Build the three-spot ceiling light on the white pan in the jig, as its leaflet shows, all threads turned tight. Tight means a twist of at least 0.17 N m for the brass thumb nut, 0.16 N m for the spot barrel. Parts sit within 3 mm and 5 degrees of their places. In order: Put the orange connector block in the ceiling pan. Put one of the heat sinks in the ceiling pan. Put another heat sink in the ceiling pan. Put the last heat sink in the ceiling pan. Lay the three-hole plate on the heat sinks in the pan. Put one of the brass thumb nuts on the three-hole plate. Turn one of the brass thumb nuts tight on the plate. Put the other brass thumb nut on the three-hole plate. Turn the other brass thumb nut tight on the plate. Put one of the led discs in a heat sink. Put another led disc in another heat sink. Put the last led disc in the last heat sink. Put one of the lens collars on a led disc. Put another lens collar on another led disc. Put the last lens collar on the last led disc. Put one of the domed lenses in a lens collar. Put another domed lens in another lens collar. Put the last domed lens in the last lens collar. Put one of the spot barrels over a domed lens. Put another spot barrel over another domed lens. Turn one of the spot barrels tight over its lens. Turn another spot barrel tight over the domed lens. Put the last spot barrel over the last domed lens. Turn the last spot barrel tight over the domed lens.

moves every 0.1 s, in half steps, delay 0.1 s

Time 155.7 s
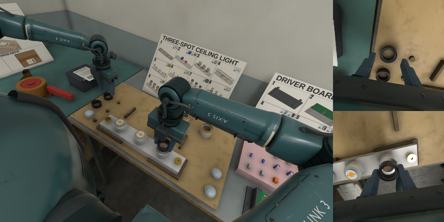C545 R511610319500600500587500451042e571547273 L444622391501600500587499450057e376547364

R502510501
R500510500
R500508500
R500508500
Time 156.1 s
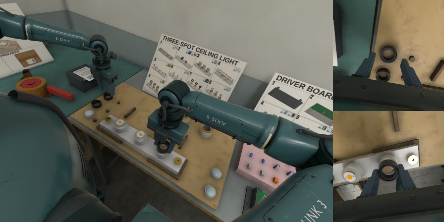C545 R511612319500600500587500451042e571548274 L444622391501600500587499450057e376547364

R500510500
R500500500
hold
hold
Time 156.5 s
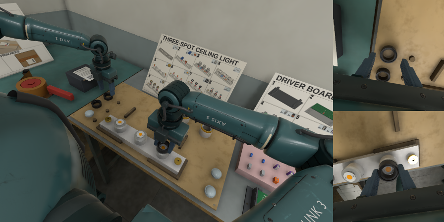C545 R511612319500600501587500451042e571548273 L444622391501600500587499450057e376547364

hold
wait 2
R500498500
R500496500
R500496500501500498500
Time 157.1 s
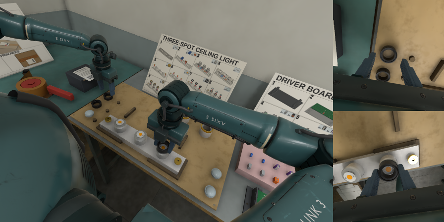C545 R511612319500600500587500451042e571548274 L444622391501600500587499450057e376547364

R502496501
hold
R500500500
hold
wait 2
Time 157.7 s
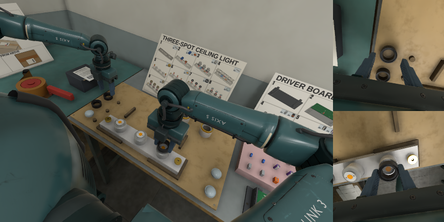C545 R511611319501600501587500451042e571548274 L444622391501600500587499450057e376547364

R500504500
R500508500
R500508500
R500508500
hold
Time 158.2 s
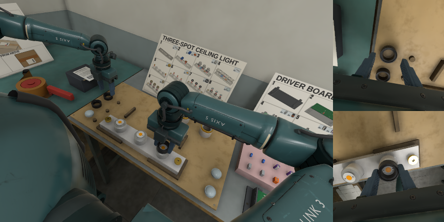C545 R511613319501600501587500451042e571549274 L444622391501600500587499450057e376547364

hold
hold
R502502501500500500510 L500518500
L500536500
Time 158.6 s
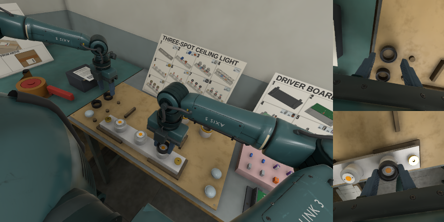C545 R511613319501600501587500451042e571549274 L444623391501600500587499450057e376548365

L500538500
R501496498 L500528500
R504474495 L500514500
R513456490 L500504500500500500460
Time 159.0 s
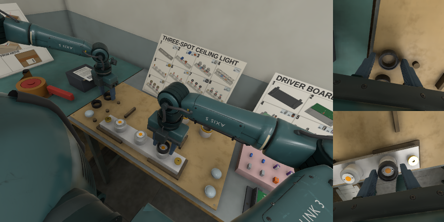C545 R512612319501600501587500451052e571549274 L444629391501600499587499450057e377550365

R540462473 L500502500500500500460
R570480452 L500500500500500500460
R584496443 L501500498500500500460
R588506441 L500500500500500500490
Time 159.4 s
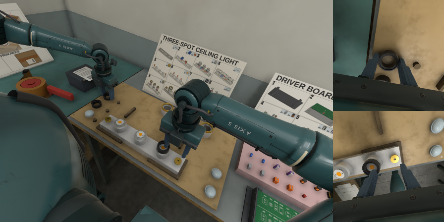C545 R523606311501600501587500451052e576546262 L444630391501600499587499450042e377551365

R584516443 L500500500500500500490
R583524445e511512391 L500500500500500500490
R583536445e502514397
R574544450500500500500e495516409
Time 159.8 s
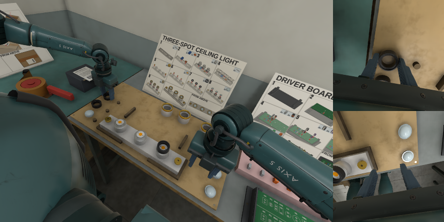C545 R542610298501600501587500451052e581549237 L444630391501600499587499450042e377551365

R552550464
R531548478
R514530491
R504510498
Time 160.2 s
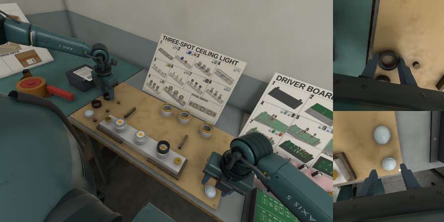C545 R552620291500600501587500451052e580553222 L444630391501600499587499450042e377551365

hold
hold
L502480497
L507460488
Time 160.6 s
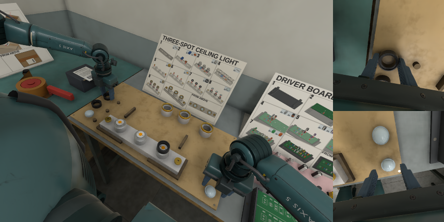C545 R552621291501600501587500451052e580553222 L444629391501600499587499450042e377551365

L519452464
L532454439
L540460425
L542464419e521476505
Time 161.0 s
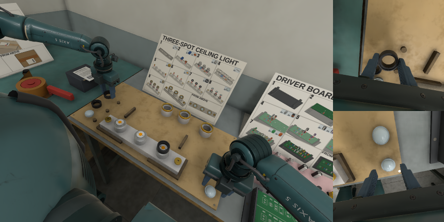C545 R552621291501600501587500451052e580553222 L449619382501600500587499450042e377547365

L543468418e530474507
L545472416
L545474416
L543478415
